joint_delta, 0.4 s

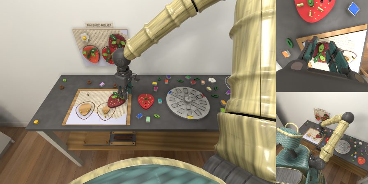R joints 135 29 32 121 116 48 21, 625 -153 75, 0 0 -100, -64 77 0, 37. Torso joints 562. Base. Head -22 46. Camera 125 -30 611, 64 -26 -72, -37 -93 0

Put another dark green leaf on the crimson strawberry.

R533581447500483530410501 T498 B500500500 E500500
